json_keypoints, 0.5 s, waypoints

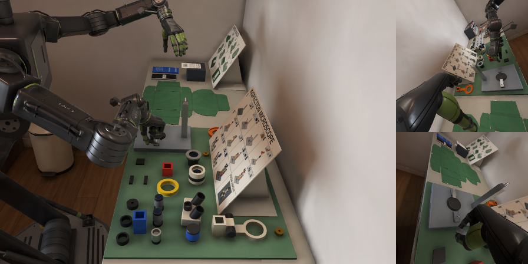R 429 -16 84, -1 -1 -100, 71 71 -1, 4, tips 15 33 124, 16 59 125, 7 45 63, -10 43 56, -22 42 51. L 567 313 312, 6 -17 -98, -31 93 -18, 96, tips 15 12 123, 21 -106 124, 4 -106 125, -13 -107 122, -28 -104 102. Base. Camera 322 -1031 778, 23 81 -54, 97 -24 6
{"right": {"points": [430.7, -15.3, 203.7, 420.7, -24.5, 83.9, 437.4, -7.8, 83.6], "thumb": [15.0, 33.2, 124.0], "index": [15.7, 58.8, 125.5], "middle": [6.7, 44.8, 62.7], "ring": [-10.4, 43.3, 55.5], "little": [-22.0, 41.6, 50.9]}, "left": {"points": [559.7, 333.5, 430.2, 548.7, 367.3, 301.8, 584.6, 259.0, 322.6], "thumb": [15.1, 12.0, 123.1], "index": [21.1, -105.7, 124.2], "middle": [4.0, -106.2, 125.3], "ring": [-12.5, -106.9, 121.5], "little": [-28.1, -104.4, 102.2]}, "base": [0.0, 0.0, 0.000]}

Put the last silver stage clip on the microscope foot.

{"right": {"points": [457.0, 30.8, 211.1, 446.1, 29.6, 91.2, 466.0, 31.9, 91.0], "thumb": [16.0, 46.5, 119.9], "index": [17.8, 45.6, 120.6], "middle": [6.6, 44.3, 62.9], "ring": [-10.2, 42.8, 55.6], "little": [-21.3, 41.0, 51.0]}, "left": {"points": [559.7, 333.7, 430.1, 548.7, 367.5, 301.7, 584.6, 259.1, 322.5]}, "base": [0.1, 0.0, 0.000]}
